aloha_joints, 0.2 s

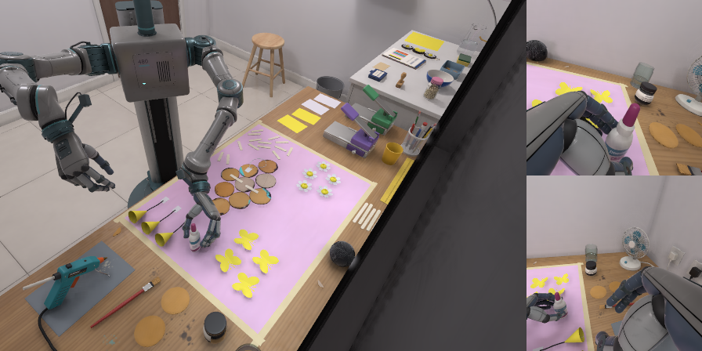R joints 115 47 77 70 91 64 -158, 704 -204 250, 6 50 -86, 99 -12 0, 36, tips 16 21 122, 23 72 123, 6 71 122, -9 31 77, -18 32 70. L joints 83 10 82 52 20 44 -52, 811 -25 53, 55 -61 -57, -75 -67 1, 43, tips 15 -20 121, 21 -76 123, 4 -79 123, -13 -81 120, -28 -82 106. Torso joints 648. Camera 1329 -109 846, -62 33 -71, 38 92 9
[1.457, 0.173, 1.431, 0.901, 0.346, 0.764, -0.905, 0.46, 0.015, -0.020, 0.121, 0.021, -0.076, 0.123, 0.004, -0.079, 0.123, -0.013, -0.081, 0.120, -0.028, -0.082, 0.106, 2.007, 0.821, 1.344, 1.223, 1.583, 1.113, -2.766, 0.38, 0.016, 0.021, 0.122, 0.023, 0.072, 0.123, 0.006, 0.071, 0.122, -0.009, 0.031, 0.077, -0.018, 0.032, 0.070, 0.648]

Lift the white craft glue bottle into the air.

[1.455, 0.165, 1.431, 0.888, 0.345, 0.761, -0.903, 0.53, 0.015, -0.015, 0.122, 0.021, -0.080, 0.123, 0.004, -0.081, 0.123, -0.013, -0.081, 0.120, -0.028, -0.082, 0.106, 2.006, 0.821, 1.345, 1.222, 1.584, 1.113, -2.768, 0.42, 0.015, 0.020, 0.122, 0.023, 0.075, 0.123, 0.006, 0.075, 0.123, -0.009, 0.031, 0.078, -0.018, 0.032, 0.071, 0.648]
